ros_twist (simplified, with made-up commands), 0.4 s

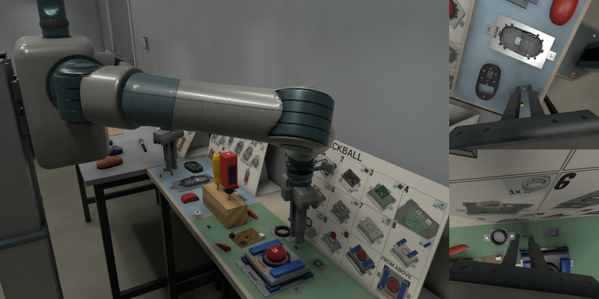R 561 -311 38, 0 0 -100, -23 -97 0, 23. L 415 326 36, 0 0 -100, -87 -50 0, 19. Base. Camera -13 -1050 656, 41 84 -36, 89 -45 -3

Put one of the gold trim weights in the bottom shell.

right_twist: {linear: {x: 0.000, y: 0.000, z: 0.000}, angular: {x: 0.00, y: 0.00, z: 0.00}}
right_gripper: {position: 0.023}
left_twist: {linear: {x: 0.000, y: -0.001, z: -0.030}, angular: {x: 0.00, y: 0.00, z: 0.00}}
left_gripper: {position: 0.019}
cmd_vel: {linear: {x: 0.000, y: 0.000}, angular: {z: 0.000}}
